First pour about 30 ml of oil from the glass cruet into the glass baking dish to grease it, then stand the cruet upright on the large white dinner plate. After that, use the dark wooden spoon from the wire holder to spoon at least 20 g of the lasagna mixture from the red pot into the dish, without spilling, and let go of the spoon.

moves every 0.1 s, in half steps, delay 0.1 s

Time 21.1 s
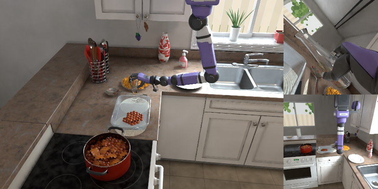C533 R481722629424561522438422501053t516507624i522572623m504577623r488580620l472578607e614689596

R497498503513500499500
R498498501511500499500t502544486i499472493m500482496r500495499l501497500
R498498500510500500500
R498498501508500500500
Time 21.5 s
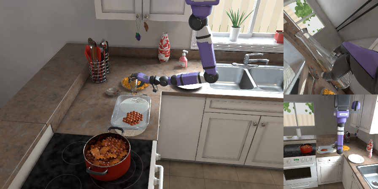C533 R481721630424559526438422494053t517507624i522572623m504577623r488580619l472578607e614690596

R500498500506498500500
R500494500506500500500
R500494500
R500494498504500499500t499544485i497469492m500480495r500495500l500497500
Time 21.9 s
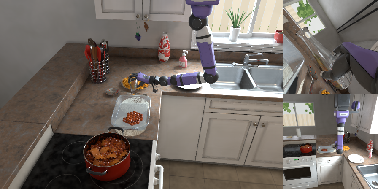C533 R480721630423557530438422490052t520508624i523573623m504577623r488579619l472577607e613690596

R500494500504500499500
R500494500506500501500t499544486l501498500
R500494500r500494499l501494500
Rt498545485i501467492m502480494
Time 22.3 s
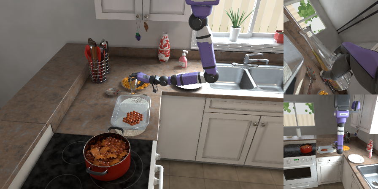C533 R480720630423556531438423487052t521508624i519574623m503576624r487578620l472575607e614689597

R500498500502500499500
Rt497545485l500494500
hold
hold
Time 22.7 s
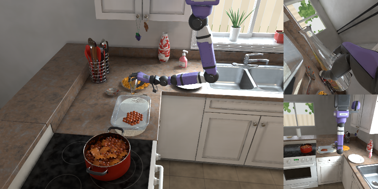C533 R480720630423556532438423486052t523507624i521574624m504575624r487577619l472572607e614689597

hold
hold
hold
hold
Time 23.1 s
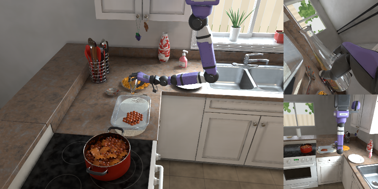C533 R480720630423556532438423486052t524507624i521574624m504575624r487577619l472572607e614689597

hold
hold
hold
hold
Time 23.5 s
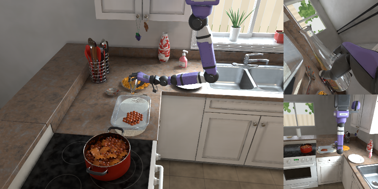C533 R480720630423556532438423486052t524507624i521574624m504575624r487577619l472572607e614689597

hold
hold
hold
hold
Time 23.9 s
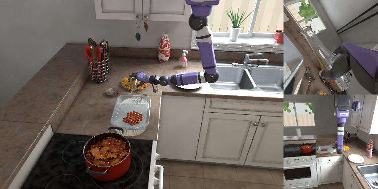C533 R480720630423556532438423486052t524507624i521574624m504575624r487577619l472572607e614689597

hold
hold
hold
hold
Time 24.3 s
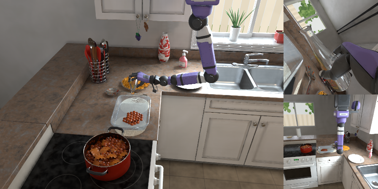C533 R480720630423556532438423486052t524507624i521574624m504575624r487577619l472572607e614689597

hold
hold
hold
hold
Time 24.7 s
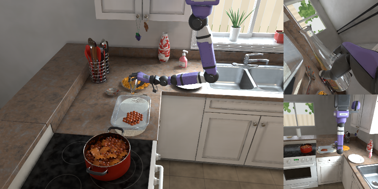C533 R480720630423556532438423486052t524507624i521574624m504575624r487577619l472572607e614689597

hold
hold
hold
hold
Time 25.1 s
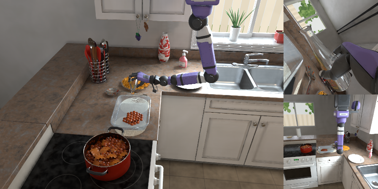C533 R480720630423556532438423486052t524507624i521574624m504575624r487577619l472572607e614689597

hold
R500498500502500500500
R500496498504500501500
R500496498506500500500
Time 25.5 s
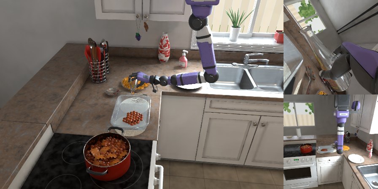C533 R480720630423555532438423486052t524507624i521574624m504575624r487577619l472572607e614689597

R500498498506500500500
R500498500506500500500t496547484i499466491m501480494r501495500
hold
R500496500506500500500
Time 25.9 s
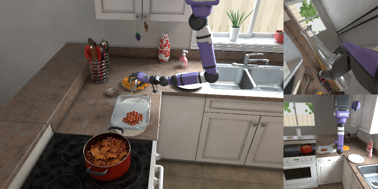C533 R481719630423554535438423483052t524507624i521574624m504574624r487576619l472571607e614689597

R500498500506500500500r500494499
R500498498506500500500
R500498500504500499500
hold
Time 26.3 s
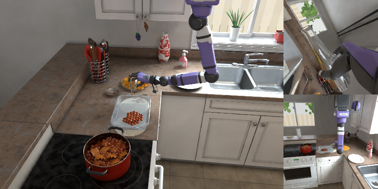C533 R481719630423553537438424480052t525507623i520574624m503574624r487575619l472571608e615689598

R500498500502500500500
hold
hold
hold
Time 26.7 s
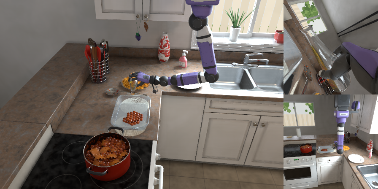C533 R481719630423552537438424479052t525507623i520574624m503574624r487575619l472570608e615689598

hold
hold
hold
hold
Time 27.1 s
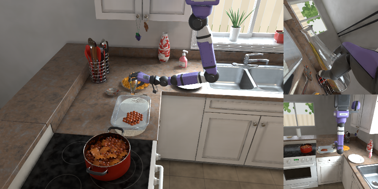C533 R481719630423552537438424479052t525507623i520574624m503574624r487575619l472570608e615689598

hold
hold
hold
hold
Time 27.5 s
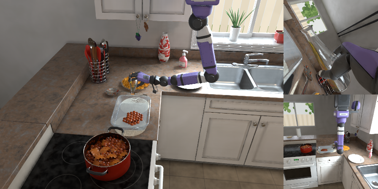C533 R481719630423552537438424479052t525507623i520574624m503574624r487575619l472570608e615689598

hold
hold
hold
hold
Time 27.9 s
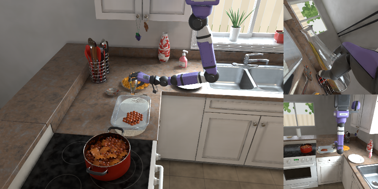C533 R481719630423552537438424479052t525507623i520574624m503574624r487575619l472570608e615689598

hold
hold
hold
hold
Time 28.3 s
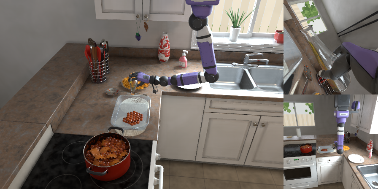C533 R481719630423552537438424479052t525507623i520574624m503574624r487575619l472570608e615689598

hold
hold
hold
hold
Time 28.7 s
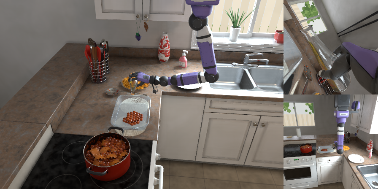C533 R481719630423552537438424479052t525507623i520574624m503574624r487575619l472570608e615689598

hold
hold
hold
hold
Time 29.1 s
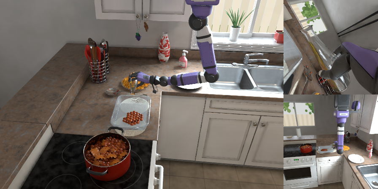C533 R481719630423552537438424479052t525507623i520574624m503574624r487575619l472570608e615689598

hold
R500498500502500499500
R500496500
R500496500504500499500
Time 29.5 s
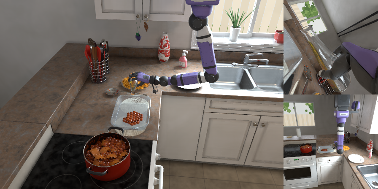C533 R481719630423552538438425479052t525507623i520574624m503574624r487575619l472570608e615689598

R500496500
R500496500504500501500
R500496500504500501500
R500496500506500500500
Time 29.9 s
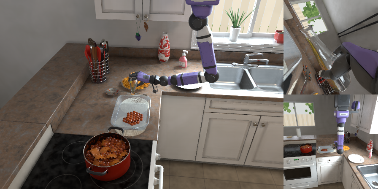C533 R481718630423551539438425477052t525507623i520574624m503574624r487575619l472570608e615689598

hold
hold
hold
hold
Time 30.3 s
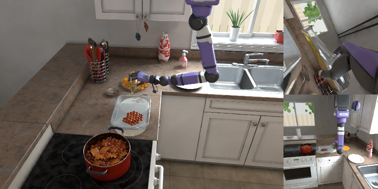C533 R481718630424550540438426475052t525507623i520574624m503574624r487575619l472570608e615689598

hold
hold
hold
hold
